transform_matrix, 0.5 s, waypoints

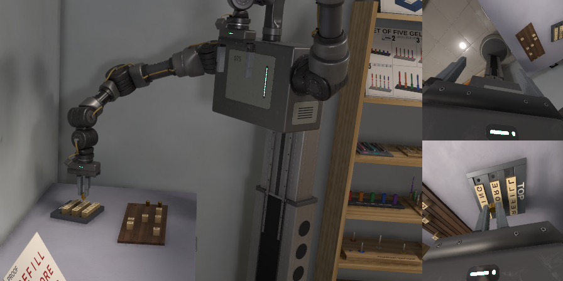R 470 -471 842, 0 0 -100, 60 -80 0, 14. L 299 105 1378, 0 0 -100, 0 -100 0, 110. Camera 1383 1297 1562, -63 -74 -24, -77 63 8
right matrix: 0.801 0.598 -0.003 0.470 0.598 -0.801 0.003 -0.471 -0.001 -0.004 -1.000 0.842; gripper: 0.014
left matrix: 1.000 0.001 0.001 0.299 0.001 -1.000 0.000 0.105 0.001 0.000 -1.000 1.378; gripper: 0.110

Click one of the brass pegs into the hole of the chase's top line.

right matrix: 0.801 0.598 0.001 0.547 0.598 -0.801 -0.003 -0.479 -0.001 0.003 -1.000 0.826; gripper: 0.000
left matrix: 1.000 0.003 0.000 0.299 0.003 -1.000 -0.001 0.105 0.000 0.001 -1.000 1.378
